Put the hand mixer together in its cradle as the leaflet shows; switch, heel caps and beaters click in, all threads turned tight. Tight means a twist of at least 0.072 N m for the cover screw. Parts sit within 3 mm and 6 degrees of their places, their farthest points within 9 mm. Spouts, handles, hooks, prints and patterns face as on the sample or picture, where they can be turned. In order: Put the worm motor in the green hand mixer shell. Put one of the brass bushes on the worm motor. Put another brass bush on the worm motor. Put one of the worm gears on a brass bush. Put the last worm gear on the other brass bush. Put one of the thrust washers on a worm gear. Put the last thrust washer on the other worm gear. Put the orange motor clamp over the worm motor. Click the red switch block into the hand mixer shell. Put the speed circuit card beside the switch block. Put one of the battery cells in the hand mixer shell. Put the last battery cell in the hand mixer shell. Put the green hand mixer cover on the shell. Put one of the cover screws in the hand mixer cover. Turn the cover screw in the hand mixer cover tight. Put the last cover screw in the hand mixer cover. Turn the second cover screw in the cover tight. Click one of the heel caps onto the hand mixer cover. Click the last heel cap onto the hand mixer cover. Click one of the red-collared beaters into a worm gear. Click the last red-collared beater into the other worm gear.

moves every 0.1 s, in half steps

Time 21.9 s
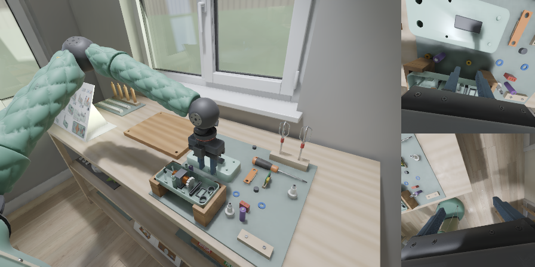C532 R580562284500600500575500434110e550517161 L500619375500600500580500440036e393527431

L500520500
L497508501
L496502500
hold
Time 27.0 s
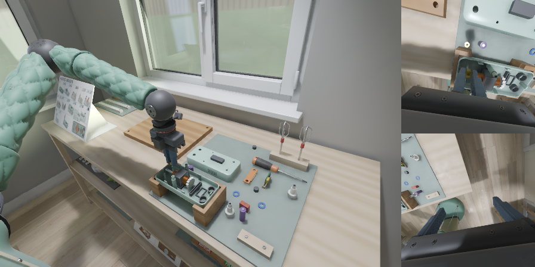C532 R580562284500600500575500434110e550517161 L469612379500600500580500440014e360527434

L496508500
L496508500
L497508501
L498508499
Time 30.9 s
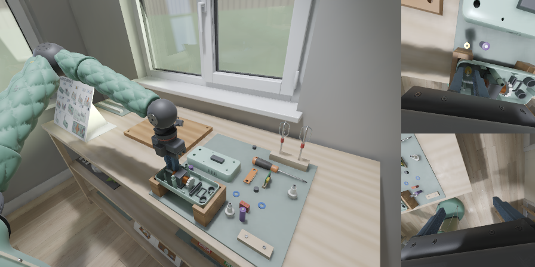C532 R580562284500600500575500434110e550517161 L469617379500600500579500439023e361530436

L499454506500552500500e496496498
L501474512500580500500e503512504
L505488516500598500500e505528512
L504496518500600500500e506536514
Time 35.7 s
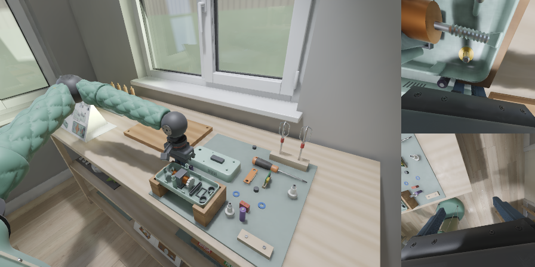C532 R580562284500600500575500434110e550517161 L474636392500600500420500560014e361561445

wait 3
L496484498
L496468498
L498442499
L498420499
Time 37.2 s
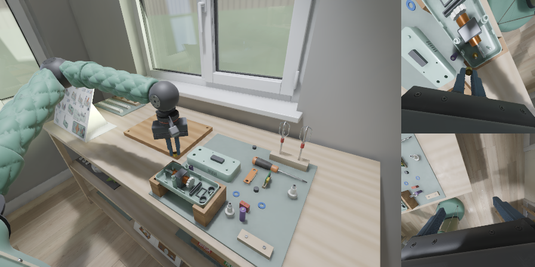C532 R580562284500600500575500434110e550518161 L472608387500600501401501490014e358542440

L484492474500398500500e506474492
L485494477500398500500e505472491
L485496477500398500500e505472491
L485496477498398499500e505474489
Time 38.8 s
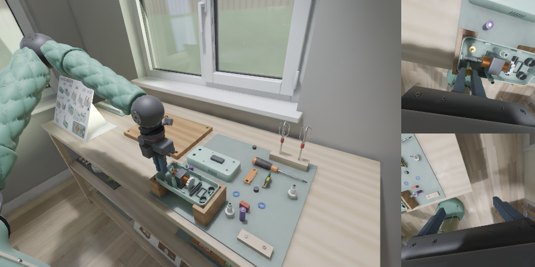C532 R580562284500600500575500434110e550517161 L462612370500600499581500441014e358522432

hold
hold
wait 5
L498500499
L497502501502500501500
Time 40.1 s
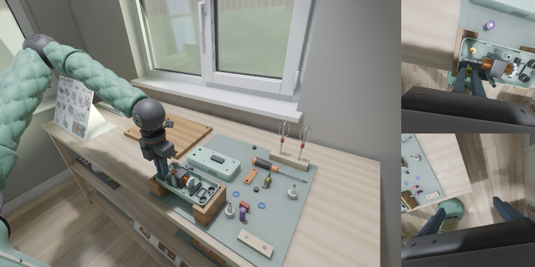C532 R580562284500600500575500434110e550517161 L462614370500600500580500441014e359523432

L496510500
L497508501
L498510499
L498510499
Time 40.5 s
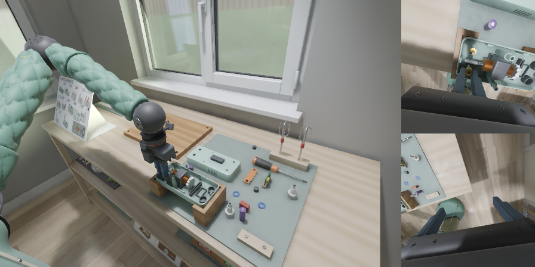C532 R580562284500600500575500434110e550517161 L462616370500600500580500441014e360524433

L498510499
L497510501
L497510501
L497510501
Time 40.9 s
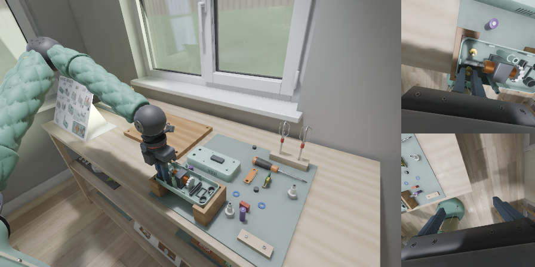C532 R580562284500600500575500434110e550517161 L462618370500600500580500441014e360525434

L498514499
L498518499
L497518501
L496518500
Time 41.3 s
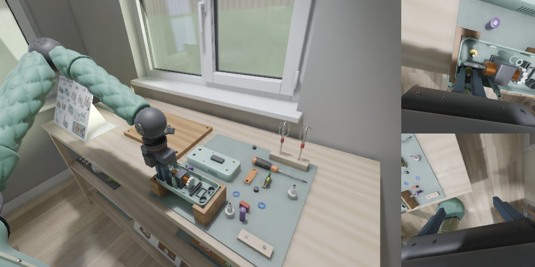C532 R580562284500600500575500434110e550517161 L462620370500600500580500440014e361526434

L496518498
L498518499
L498514499
L498498499500500500500
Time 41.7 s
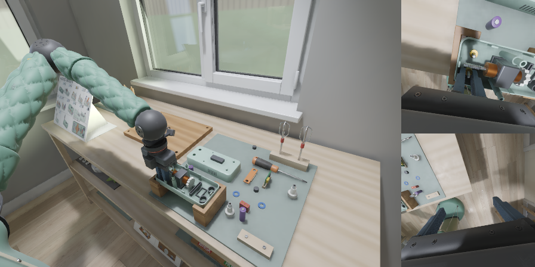C532 R580562284500600500575500434110e550517161 L462622370500600500580500440014e362527434

hold
hold
hold
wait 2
L497498501500500500510
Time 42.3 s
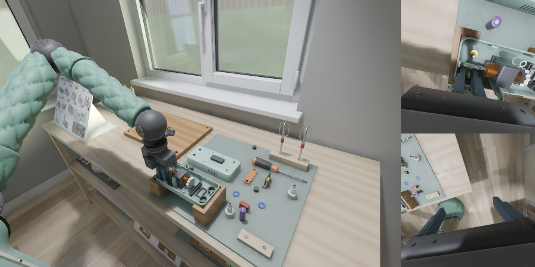C532 R580562284500600500575500434110e550517161 L462622370500600500580501440014e362527434

L497498501500500500509
hold
hold
hold
hold
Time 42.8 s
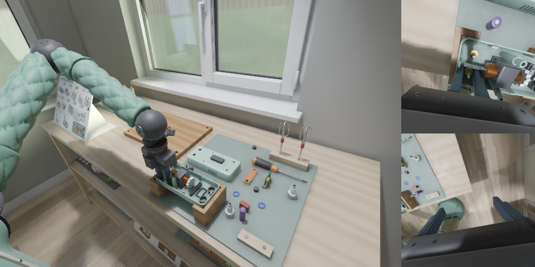C532 R580562284500600500575500434110e550517161 L462622370500600500580501440023e362527434

L498484499
L498468499503500499500
L498442499
L504426497e492470485
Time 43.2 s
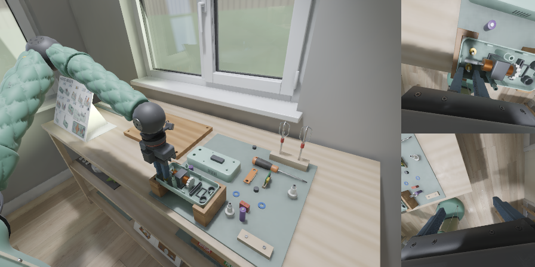C532 R580562284500600500575500434110e550517161 L462614370500600502580501441023e360524433

L534426495e524464483
L567442492e565470483
L595470490e597480486
L604496490e609494488
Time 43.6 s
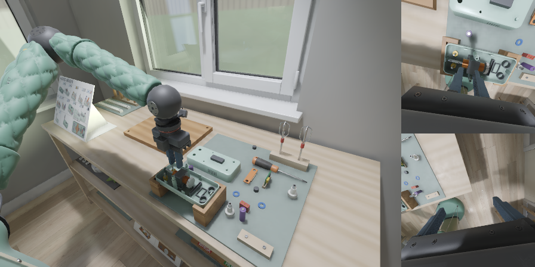C532 R580562283500600500575500434110e550517161 L478604368499600502580501440023e370517429

L607506489e615500486
L605508488e613506486
L603506487e610510482
L605508488e607514478
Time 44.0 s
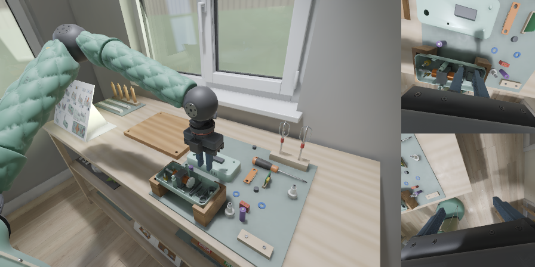C532 R580562284500600500575500434110e550517161 L501606366499600502580502441023e393517426

L607508489e607518476
L607508489e603520474
L607508487e605524470
L605510488e601528469
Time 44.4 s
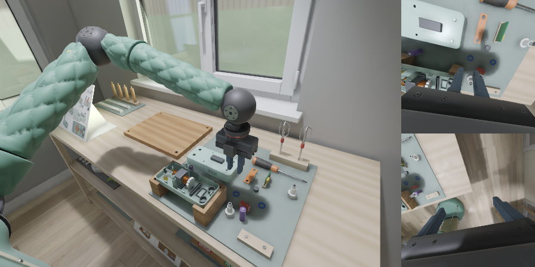C532 R580562284500600500575500434110e550517161 L524609363499600501580502440023e413520420

L607508489499500497500e599530465
L607508489e599532460
L608508490e599536456
L607508489e598538453
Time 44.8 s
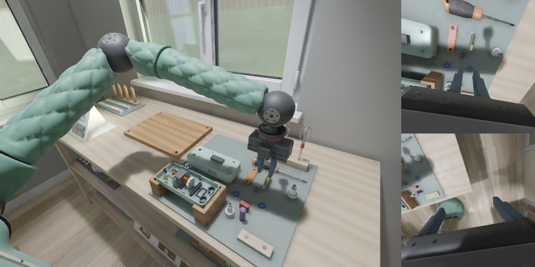C532 R580562284500600500575500434110e550517161 L547611361499600501580501440023e432524412

L602510489e594542451
L595512490e587542452
L575518493e572542460
L554524496e558540469
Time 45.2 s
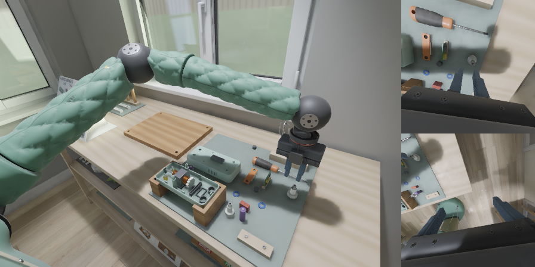C532 R580562284500600500575500434110e550517161 L566615359499600501580501440023e448531403

L525524499
L506520501
L496510503
hold
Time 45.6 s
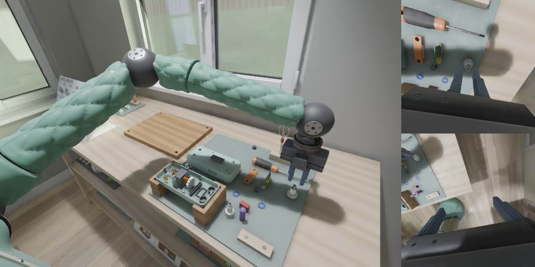C532 R580562284500600500575500434110e550517161 L568619359500600501580501440023e452534402

hold
L498498499
hold
hold
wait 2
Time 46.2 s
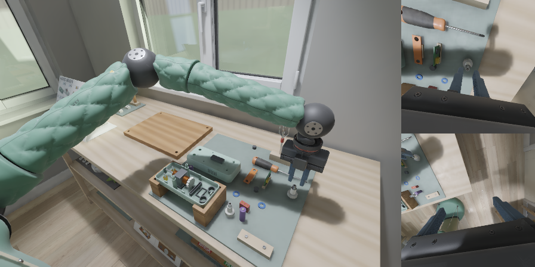C532 R580562284500600500575500434110e550517161 L568619359500600501580500440023e452535402

L496496500
hold
hold
L497496501
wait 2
L497504501500500500506
L497512501
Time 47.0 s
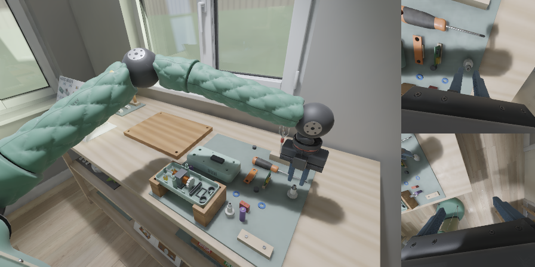C532 R580562284500600500575500434110e550517161 L568619359500600501580501440023e452535402

L497526501498500499500
L497534501
L497536501e517530497
L498530499e517522493
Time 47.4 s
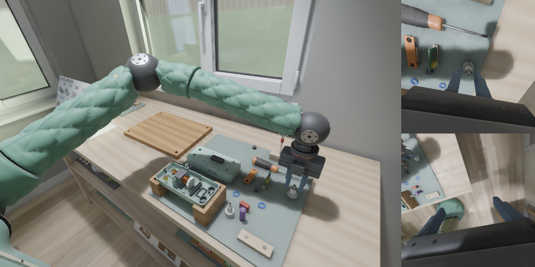C532 R580562284500600500575500434110e550517161 L568626360500600500580500440029e453539403

L496520498
L496510498
L497502501
hold
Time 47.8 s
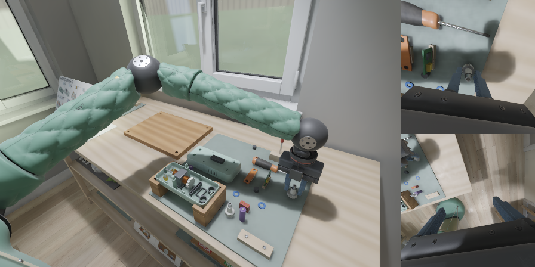C532 R580562284500600500575500434110e550517161 L568630359500600500580500440029e453540403

hold
hold
L498498499500500500471
hold
hold
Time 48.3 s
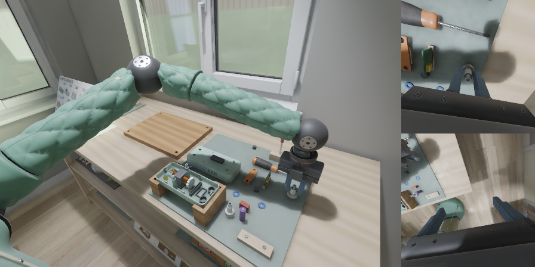C532 R580562284500600500575500434110e550517161 L568630359500600500580500440016e453540403

hold
hold
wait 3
L496484500
L493468501
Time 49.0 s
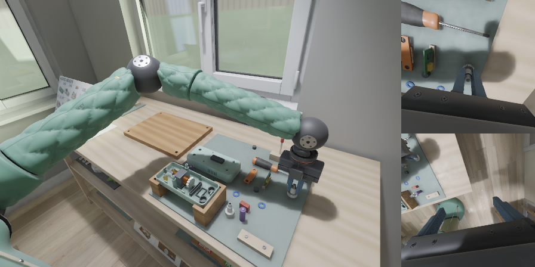C532 R580562284500600500575500434110e550517161 L568628359500600500580500440015e453540403

L480450503
L466438505e478476509
L438438511498502499500e458466521
L416448515e440466534
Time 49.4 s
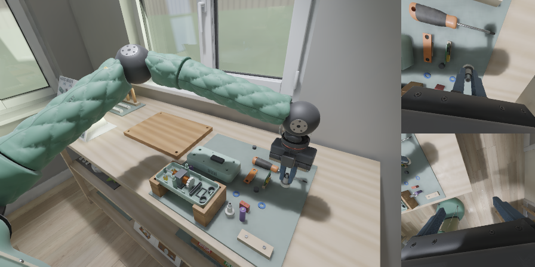C532 R580562284500600500575500434110e550517161 L559617361501600500580499440015e445532406

L402460520e432474542
L398468520e430478541
L395472521e425482541
L395474521499502502500e422484539
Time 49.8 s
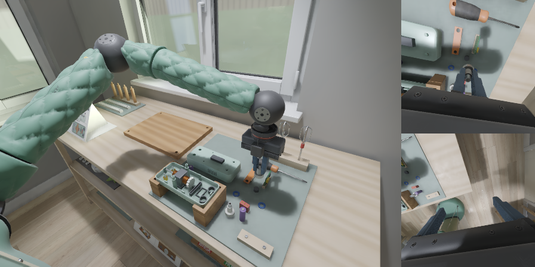C532 R580562284500600500575500434110e550517161 L541611365501600500580499440015e428525415

L395472521e422484534
L395472521e421486532
L395472521e417488532
L398474520e418492528
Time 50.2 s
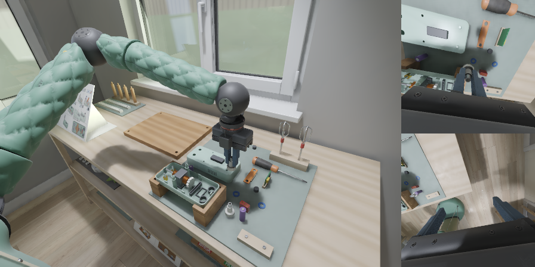C532 R580562284500600500575500434110e550517161 L517606370501600499579499439015e408520423

L395472521499502502500e413494525
L395472521e412496523
L395472521
L398472520
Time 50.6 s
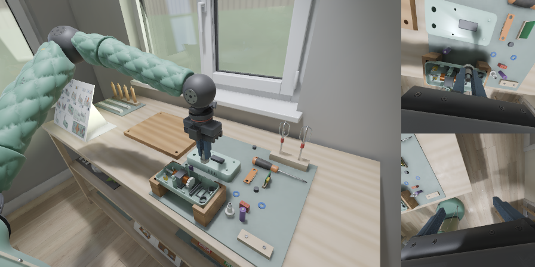C532 R580562284500600500575500434110e550517161 L495600374500600499579499438015e387518428

L395472521e402502515
L395476521e402504511
L402490520e410514513
L415508517e426524514
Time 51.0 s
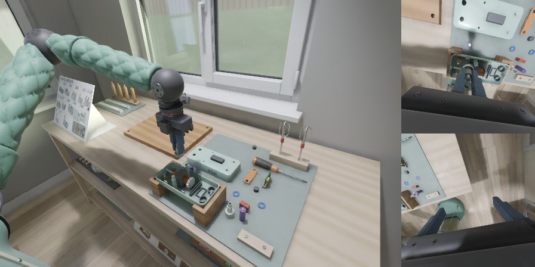C532 R580562284500600500575500434110e550517161 L475597378500600499579499438014e364519431

L440530512500502500500e453526512
L470542505
L488538501
L496524500
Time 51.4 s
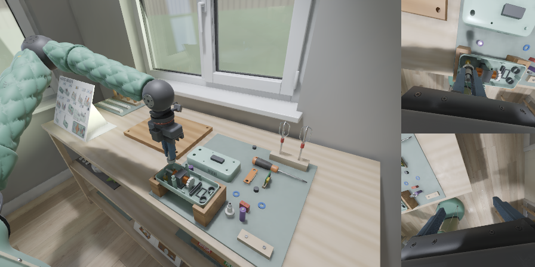C532 R580562284500600500575500434110e550517161 L469605379500600499578499438014e357523433

L497510501
L497502501500500500500
hold
hold
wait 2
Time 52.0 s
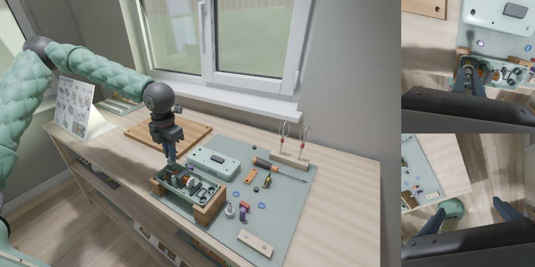C532 R580562284500600500575500434110e550517161 L469606379500600499578499438014e358524433

hold
L498498499
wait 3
L498500499500498500500
L498504499502494501500
L497506501
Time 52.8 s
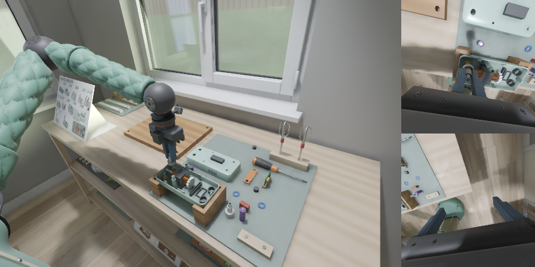C532 R580562284500600500575500434110e550517161 L469607379500600500579500439014e359524433

L496508500
L496508500
L498508499
L498508499
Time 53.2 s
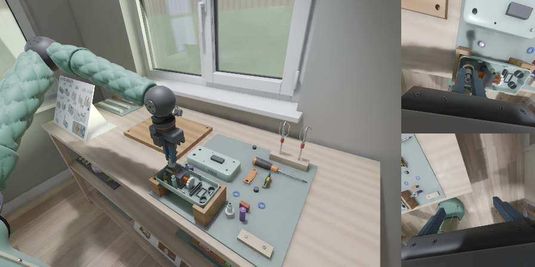C532 R580562284500600500575500434110e550517161 L469609379499600500580500440014e359525433

L498508499
L497510501
L497510501
L496508498
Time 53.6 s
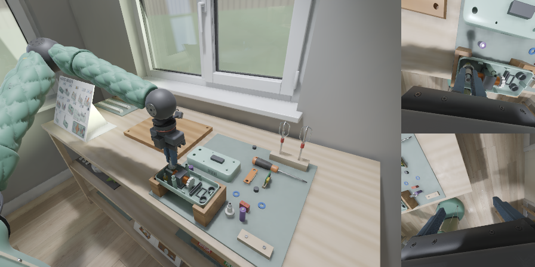C532 R580562284500600500575500434110e550517161 L469611379499600500580500440014e360526434

L496508498
L496508498
L497508501
L497504501
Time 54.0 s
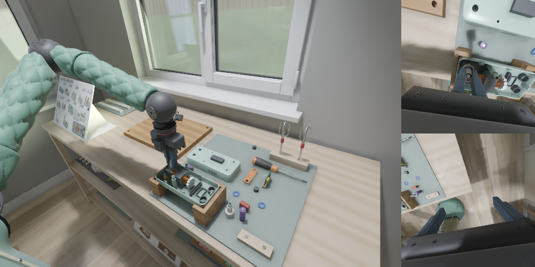C532 R580562284500600500575500434110e550517161 L469613379499600500580500440014e360527434

hold
L498500499
hold
hold
L497498501
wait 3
L498498499500500500510
L498498499500500500509
hold
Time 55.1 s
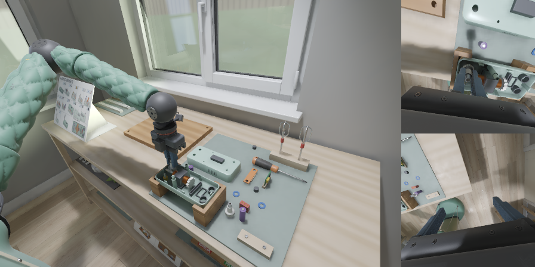C532 R580562284500600500575500434110e550517161 L469614379499600500580500440016e361527435

hold
hold
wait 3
L496486500500500500504
L496470498
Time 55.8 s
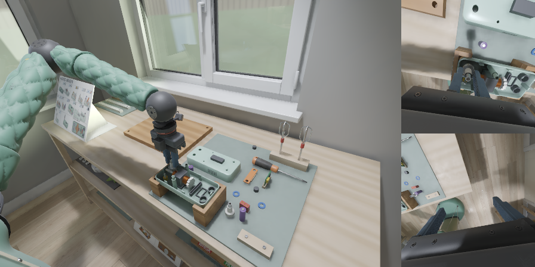C532 R580562284500600500575500434110e550517161 L469612379499600500580501440027e360527434

L498446499500502500500
L504434493500504500500
L531446473500516500500e545472487
L561476450500530500500e591476488
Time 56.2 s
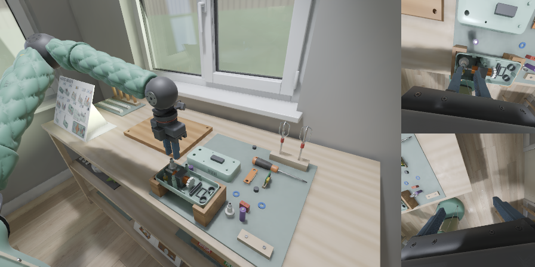C532 R580562283500600500575500433110e550517161 L474601376499600500575501433027e362522432

L581502438500540500500e619492491
L584518437500544500500e623508491
L579526437501548498500e623516488
L576524438499548497500e617520486
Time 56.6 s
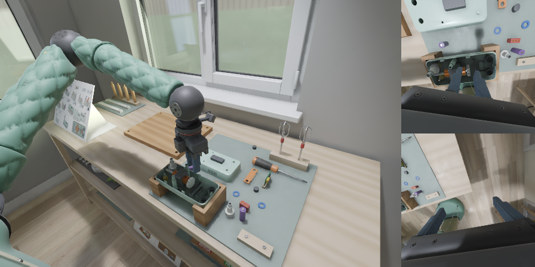C532 R580562284500600500575500434110e550517161 L491606362499600501549501413027e386521430

L578524434499550497500e622524481
L580526435498548499500e619528478
L578528439498544499500
L570528446499538497500
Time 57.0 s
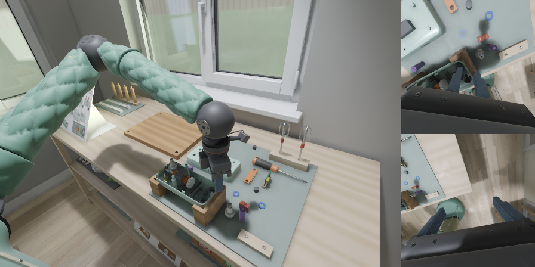C532 R580562284500600500575500434110e550517161 L509611349499600500518500402027e409526425

L552530459501528498500
L532532472501518498500
L514528485e536520491
L502520496e517512497
